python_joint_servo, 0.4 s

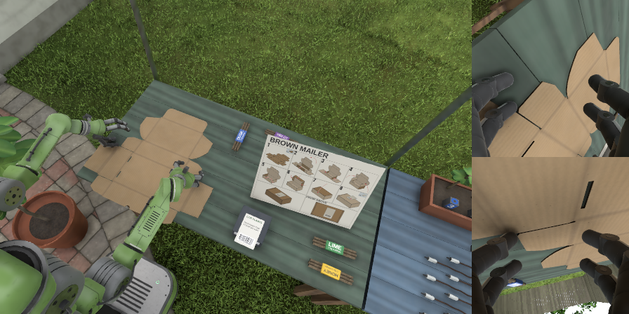R joints 1 -29 61 61 29 -64 -73, 587 -167 34, 63 15 -76, 0 98 20, 69, tips 18 -43 147, 18 43 146, -18 43 146, -18 -43 147. L joints 14 -19 75 30 54 -72 141, 613 202 44, 54 -38 -75, 62 -43 66, 81, tips 18 49 147, 18 -48 146, -18 -48 146, -18 48 147. Torso joints 787. Base. Camera 201 -523 1079, 45 17 -88, 42 -91 3
right.servo_j([0.023, -0.501, 1.069, 1.065, 0.509, -1.115, -1.278])
right.gripper.move(0.069)
right.move_thumb(0.018, -0.043, 0.147)
right.move_index(0.018, 0.043, 0.146)
right.move_middle(-0.018, 0.043, 0.146)
right.move_ring(-0.018, -0.043, 0.147)
left.servo_j([0.244, -0.323, 1.304, 0.526, 0.949, -1.259, 2.462])
left.gripper.move(0.081)
left.move_thumb(0.018, 0.049, 0.147)
left.move_index(0.018, -0.048, 0.146)
left.move_middle(-0.018, -0.048, 0.146)
left.move_ring(-0.018, 0.048, 0.147)
torso.move(0.787)
base.move(0.000, 0.000, 0.000)

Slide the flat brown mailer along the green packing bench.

right.servo_j([-0.011, -0.570, 1.143, 1.118, 0.507, -1.215, -1.198])
right.gripper.move(0.070)
left.servo_j([0.276, -0.273, 1.312, 0.509, 1.027, -1.314, 2.437])
left.gripper.move(0.083)
left.move_index(0.018, -0.049, 0.147)
left.move_middle(-0.018, -0.051, 0.146)
